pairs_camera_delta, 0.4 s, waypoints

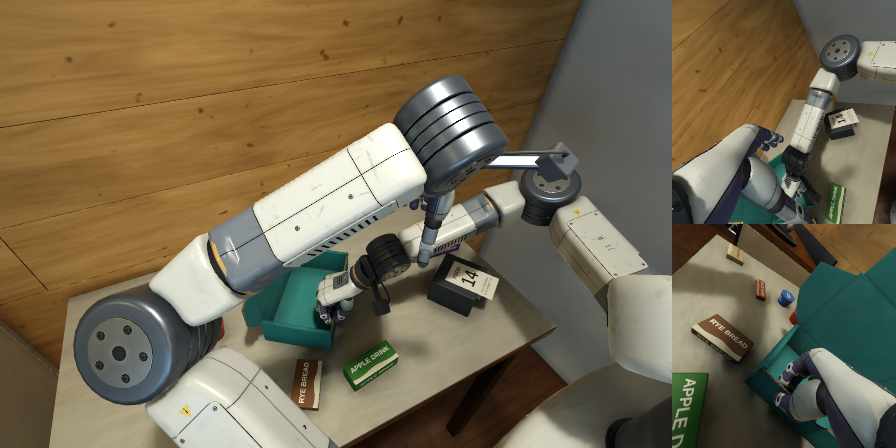R -3 217 784, -1 75 67, -100 -2 1, 0, tips 17 41 123, 23 54 125, 5 52 125, -12 49 122, -27 51 110. L 124 6 485, 0 75 66, -17 65 -74, 96, tips 15 12 123, 21 -106 124, 4 -106 125, -13 -107 122, -28 -104 102. Base. Camera 743, 0 -75 -66

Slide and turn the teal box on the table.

R: position x=-4 y=+6 z=-7 rotation rx=-0.4 ry=+14.2 rz=+12.4 grip=+1 thumb thumb_x=+2 thumb_y=+28 thumb_z=-15 index index_x=-3 index_y=-16 index_z=-7 middle middle_x=+0 middle_y=-9 middle_z=-5 ring ring_x=+1 ring_y=-6 ring_z=-3 little little_x=+0 little_y=+0 little_z=+0 | L: position x=+0 y=+0 z=+0 | base forward=+0 left=+0 turn_left=+0.0
